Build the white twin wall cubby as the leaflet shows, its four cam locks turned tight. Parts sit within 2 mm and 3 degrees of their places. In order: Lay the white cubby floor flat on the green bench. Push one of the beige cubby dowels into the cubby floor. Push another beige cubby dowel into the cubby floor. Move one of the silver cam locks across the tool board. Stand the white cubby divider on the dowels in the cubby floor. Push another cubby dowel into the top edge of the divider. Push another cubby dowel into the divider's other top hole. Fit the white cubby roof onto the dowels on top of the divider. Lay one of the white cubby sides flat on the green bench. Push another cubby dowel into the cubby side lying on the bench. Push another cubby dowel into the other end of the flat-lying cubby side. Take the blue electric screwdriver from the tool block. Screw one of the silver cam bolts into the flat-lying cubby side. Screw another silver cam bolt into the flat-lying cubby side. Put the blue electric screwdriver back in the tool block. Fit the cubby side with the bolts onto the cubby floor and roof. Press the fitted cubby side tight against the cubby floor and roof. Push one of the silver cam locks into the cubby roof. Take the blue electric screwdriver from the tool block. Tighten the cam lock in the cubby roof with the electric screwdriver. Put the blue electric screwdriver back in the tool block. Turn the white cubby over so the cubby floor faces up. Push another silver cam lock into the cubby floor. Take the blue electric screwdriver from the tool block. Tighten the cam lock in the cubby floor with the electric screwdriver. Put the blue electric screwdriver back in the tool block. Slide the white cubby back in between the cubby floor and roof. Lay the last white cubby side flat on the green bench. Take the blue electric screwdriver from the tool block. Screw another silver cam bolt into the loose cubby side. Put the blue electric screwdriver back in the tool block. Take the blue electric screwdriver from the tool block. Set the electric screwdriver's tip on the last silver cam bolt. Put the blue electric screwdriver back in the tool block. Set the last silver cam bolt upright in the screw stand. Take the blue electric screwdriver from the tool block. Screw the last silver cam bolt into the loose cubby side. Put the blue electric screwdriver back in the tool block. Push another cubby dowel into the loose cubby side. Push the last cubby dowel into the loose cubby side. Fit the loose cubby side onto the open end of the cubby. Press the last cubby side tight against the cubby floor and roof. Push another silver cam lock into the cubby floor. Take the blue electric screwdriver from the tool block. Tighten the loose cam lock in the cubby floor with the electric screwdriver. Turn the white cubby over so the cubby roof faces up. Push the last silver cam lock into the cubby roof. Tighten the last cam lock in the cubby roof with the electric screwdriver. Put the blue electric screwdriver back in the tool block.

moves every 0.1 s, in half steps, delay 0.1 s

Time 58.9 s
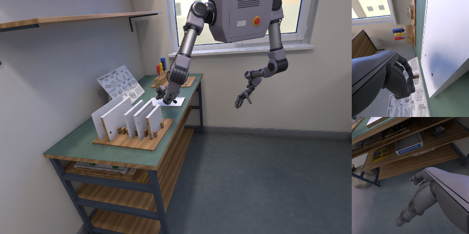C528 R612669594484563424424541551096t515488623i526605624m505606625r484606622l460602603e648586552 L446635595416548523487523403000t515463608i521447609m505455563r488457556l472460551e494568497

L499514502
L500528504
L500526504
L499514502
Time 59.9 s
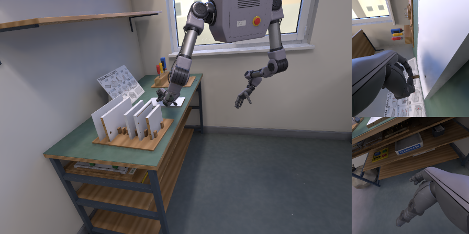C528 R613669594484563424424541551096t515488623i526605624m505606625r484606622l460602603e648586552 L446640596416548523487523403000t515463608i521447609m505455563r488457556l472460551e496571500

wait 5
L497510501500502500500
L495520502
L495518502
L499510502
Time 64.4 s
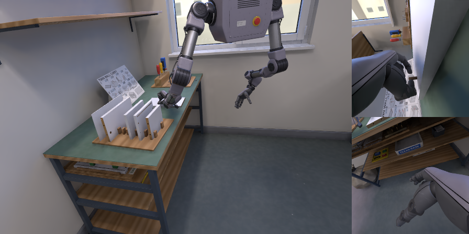C528 R613669594484563424424541551096t515488623i526605624m505606625r484606622l460602603e648586552 L448645594416548524486523404006t516469608i522438609m505456574r489460566l473462559e498573501

L499466497
L494470489498500495500
L492482484496500488500
L491494481496500488500
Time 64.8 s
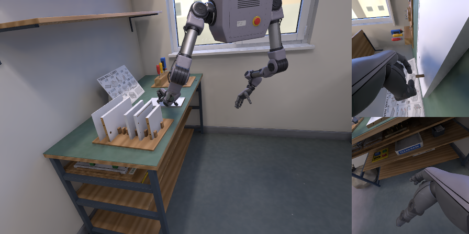C528 R613669594484563424424541551096t515488623i526605624m505606625r484606622l460602603e648586552 L447640592418553523487522403006t516469608i522438609m505456574r489460566l473462559e494568496

L492504484496500488500
L494512489
L498518495
L501518498
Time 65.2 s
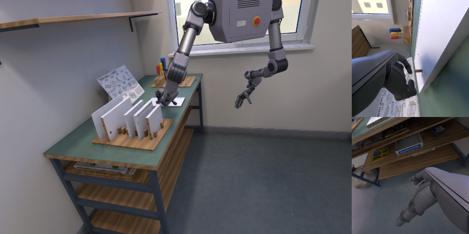C528 R612669594484563424424541551096t515488623i526605624m505606625r484606622l460602603e648586552 L446642590421557522488521403006t516469608i522438609m505456574r489460566l473462559e492566495

L503516499
L502518496
L502524494i500499502
L503526493
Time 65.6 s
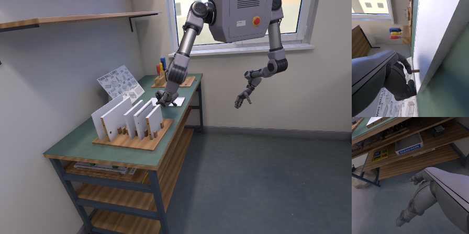C528 R612669594484563424424541551096t515488623i526605624m505606625r484606622l460602603e648586552 L446644590421557523488522403006t516469609i522439607m505456574r489460566l473462559e493567497

L504528491i500498503
Li500498504
L506528490i500497505
Li500497506
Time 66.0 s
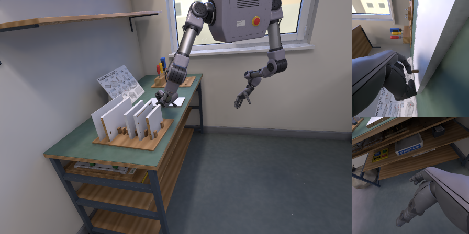C528 R612669594484563424424541551096t515488623i526605624m505606625r484606622l460602603e648586552 L446644590421557524488524404005t516469608i522440606m505456574r489460566l473462559e493568497

Li500496507
L506524490
L506512492i500495508
L504498495i500494507
L501480498i500494506
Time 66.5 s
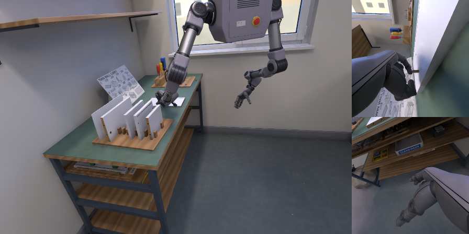C528 R612669594484563424424541551096t515488623i526605624m505606625r484606622l460602603e648586552 L447643590422558523488522403006t516469608i522439611m505456574r489460566l473462559e493567496

L497464501
L497466503i500501498
L500480500i500504496
Li500504496
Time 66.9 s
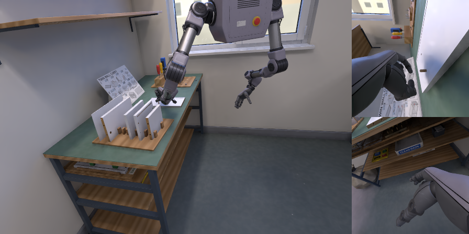C528 R612669594484563424424541551096t515488623i526605624m505606625r484606622l460602603e648586552 L446637590421558522488521403007t516469608i522436612m505456574r489460566l473462559e491564493

Li500502497
hold
hold
L500500500
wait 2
L493468517509490499500
L485436535519480501500
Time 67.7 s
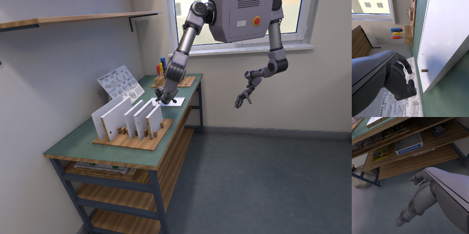C528 R613669594484563424424541551096t515488623i526605624m505606625r484606622l460602603e648586552 L446636590421557522489522403006t516469608i522438609m505456574r489460566l473462559e491564493

L482422544523476501500
L482424543523476501500
L481424540523476501500
L483424541523476501500
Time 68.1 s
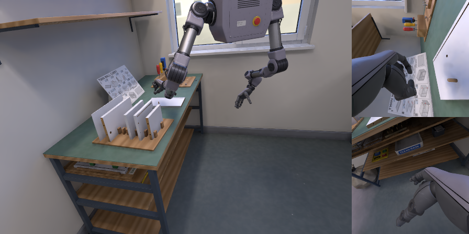C528 R613669594484563424424541551096t515488623i526605624m505606625r484606622l460602603e648586552 L442620599418554517506538408006t516469608i522438609m505456574r489460566l473462559e493568497

L482424543523476503500
L482422543523474503500
L482422543523476503500
L483424541522476500500
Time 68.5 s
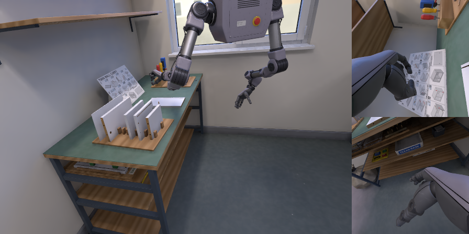C528 R613669594484563424424541551096t515488623i526605624m505606625r484606622l460602603e648586552 L438603607415551510522553418006t516469608i522438609m505456574r489460566l473462559e496574505

L481424542523476501500
L484430539521478502500
L490454524513484501500
hold
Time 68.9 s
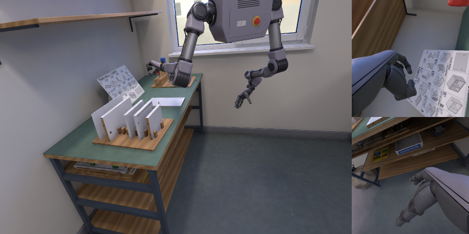C528 R613669594484563424424541551096t515488623i526605624m505606625r484606622l460602603e648586552 L434587616413550504534565432006t516469608i522438609m505456574r489460566l473462559e498581517

L500500500
hold
B501501500
L500500500 B508505500
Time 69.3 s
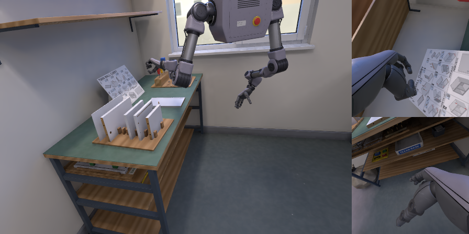C528 R613669594484563424424541551096t515488623i526605624m505606625r484606622l460602603e648586552 L434587616413550503535565432006t516469608i522438609m505456574r489460566l473462559e498581518

B519512500
B532520499
B542526499
B547529499
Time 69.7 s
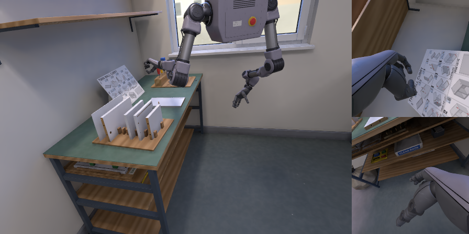C528 R604669601483563424425541551096t515488623i526605624m505606625r484606622l460602603e638586562 L426587624413550503535565432006t516469608i522438609m505456574r489460566l473462559e488581528

B548529499
B544527499
B536523499
B524515500
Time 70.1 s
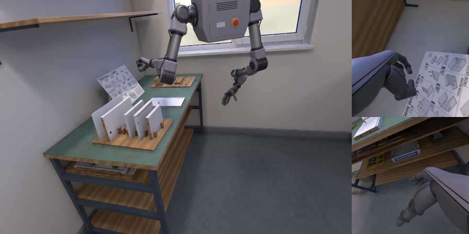C528 R587669618483563424425541551096t515488623i526605624m505606625r484606622l460602603e621586577 L408586641413550504534565432006t516469608i522438609m505456574r489460566l473462559e472581543

L504504495500500500500 B511507500
hold
hold
L501500498
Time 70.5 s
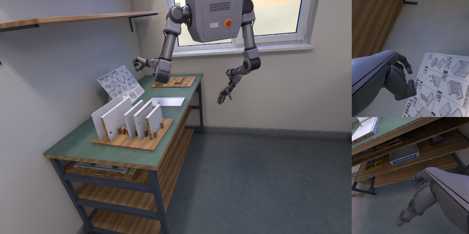C528 R584669621484563424425541551096t515488623i526605624m505606625r484606622l460602603e619586579 L405587644413550504534565432006t516469608i522438609m505456574r489460566l473462559e469581545

hold
hold
hold
L517514511493512495500
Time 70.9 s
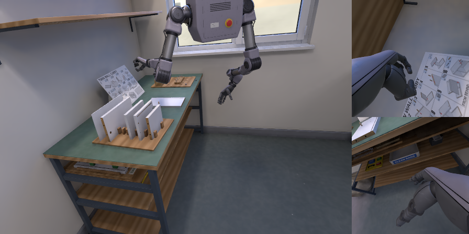C528 R584669621483563424425541551096t515488623i526605624m505606625r484606622l460602603e619586579 L405587644413550504534565432006t516469608i522438609m505456574r489460566l473462559e469581545

L533528525485524489500
L542536530482530486500
L541534532482530486500
L539534531483530484500
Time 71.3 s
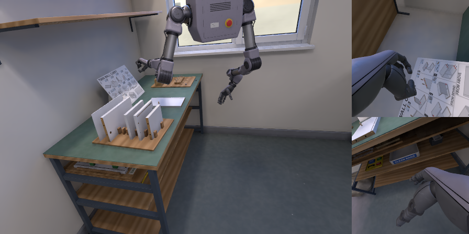C528 R584669621483563424425541551096t515488623i526605624m505606625r484606622l460602603e619586579 L412593649419557512527555421006t516469608i522438609m505456574r489460566l473462559e474582545

L539534531483530484500
L540536529482530486500
L540534529482530486500
L539534531483530484500
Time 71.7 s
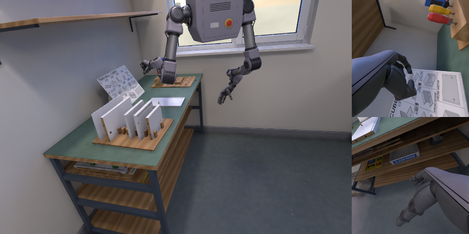C528 R584669621483563424425541551096t515488623i526605624m505606625r484606622l460602603e619586579 L421601656429567521513542410006t516469608i522438609m505456574r489460566l473462559e479584547

L539534531482530486500
L540534534482532486500
L541536532480532485500
L539534531480530485500
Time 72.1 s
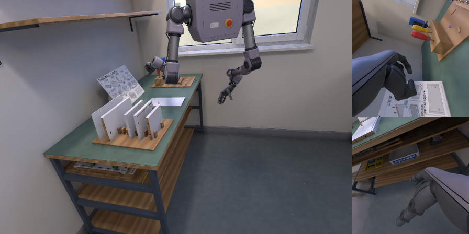C528 R584669621483563424425541551096t515488623i526605624m505606625r484606622l460602603e619586579 L430609663442577526496529404006t516469608i522438609m505456574r489460566l473462559e482587554

L537534531483530484500
L538534533483530484500
L538534533482530486500
L538534533482530486500
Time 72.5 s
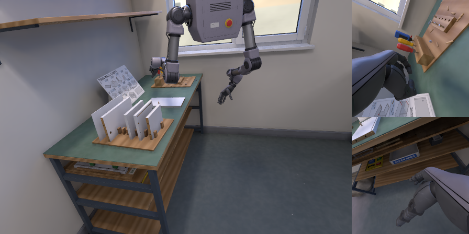C528 R583669621483563424425541551096t515488623i526605624m505606625r484606622l460602603e619586579 L438616670456586526477517404006t516469608i522438609m505456574r489460566l473462559e481588562

L539536531483530484500
L537534531483528484500
L536534532482528486500
L539536536480530485500
